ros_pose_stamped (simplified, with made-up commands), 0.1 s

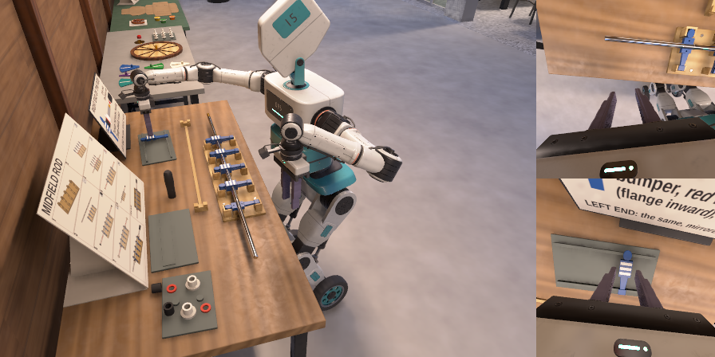R 562 -488 62, 0 0 -100, -18 -98 0, 44. L 341 410 187, 0 0 -100, 0 -100 0, 44. Base. Camera 870 1260 994, -38 -72 -59, -88 48 -2
right_pose: {position: {x: 0.5616, y: -0.4881, z: 0.0622}, orientation: {x: 0.996, y: -0.090, z: 0.000, w: 0.002}}
right_gripper: {position: 0.0443}
left_pose: {position: {x: 0.3405, y: 0.4104, z: 0.1870}, orientation: {x: -1.000, y: 0.001, z: 0.002, w: 0.001}}
left_gripper: {position: 0.0443}
base: {forward: 0.0000, left: 0.0000, turn_left: 0.000}

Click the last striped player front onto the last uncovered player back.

right_pose: {position: {x: 0.5619, y: -0.4872, z: 0.0472}, orientation: {x: 0.996, y: -0.091, z: 0.001, w: 0.002}}
base: {forward: 0.0001, left: 0.0000, turn_left: 0.000}
